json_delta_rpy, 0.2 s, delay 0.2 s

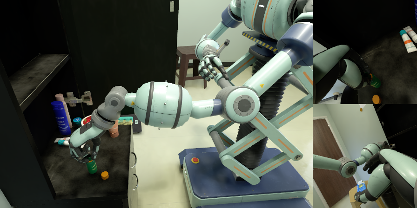R 272 96 236, -26 90 -36, 85 39 37, 60, tips 15 10 124, 21 84 126, 4 85 125, -12 85 122. L 730 317 80, -1 1 -100, -98 -19 0, 7, tips 14 -35 125, 24 -58 126, 6 -55 125, -10 -42 57. Camera 557 781 540, -6 -85 -52, -100 7 0

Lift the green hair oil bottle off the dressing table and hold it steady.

{"right": {"position": {"x": 15.5, "y": 15.5, "z": 36.6}, "rotation": {"roll": 0.0, "pitch": 7.1, "yaw": -0.4}, "grip": 0.63}, "left": {"position": {"x": -25.7, "y": -6.0, "z": 32.6}, "rotation": {"roll": 0.1, "pitch": -0.2, "yaw": -3.5}, "grip": 0.00, "thumb": {"thumb_x": -0.2, "thumb_y": -1.6, "thumb_z": -1.0}, "index": {"index_x": 0.1, "index_y": 1.1, "index_z": -0.3}, "middle": {"middle_x": -0.6, "middle_y": 1.5, "middle_z": -1.0}}}
